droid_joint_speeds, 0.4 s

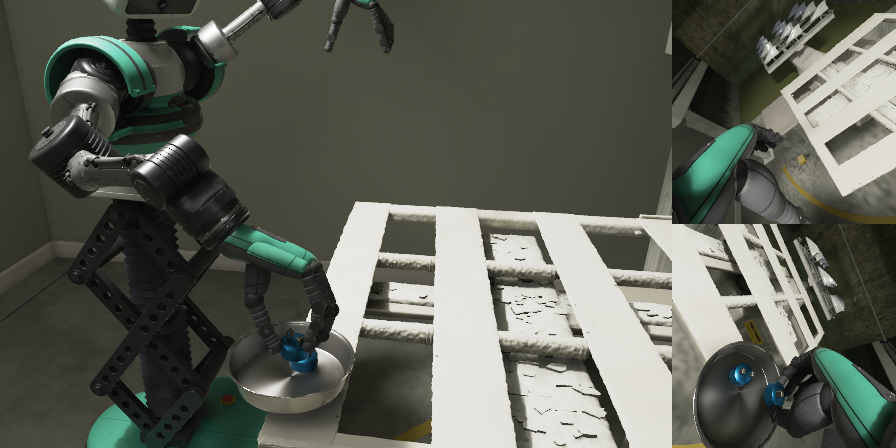R joints 57 66 -22 43 79 -66 -64, 518 -698 80, 16 -29 -94, 94 35 5, 25, tips 15 28 124, 21 71 126, 4 65 125, -12 62 122, -27 63 109. L joints 128 16 -90 80 89 -89 65, 496 -28 335, 0 0 -100, -100 0 0, 96, tips 15 12 123, 21 -106 124, 4 -106 125, -13 -107 122, -28 -104 102. Torso joints 341. Camera 655 -1212 431, -16 91 -38, 99 17 0

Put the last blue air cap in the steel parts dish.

[-0.02, 0.00, 0.01, 0.00, 0.01, 0.01, -0.01, 0.90, 0.000, -0.002, 0.000, 0.001, 0.002, 0.000, 0.000, 0.000, 0.000, 0.000, -0.002, 0.000, 0.000, 0.000, 0.000, 0.00, 0.00, 0.00, 0.00, 0.00, 0.00, 0.00, 0.00, 0.000, 0.000, 0.000, 0.000, 0.000, 0.000, 0.000, 0.000, 0.000, 0.000, 0.000, 0.000, 0.000, 0.000, 0.000, 0.000]
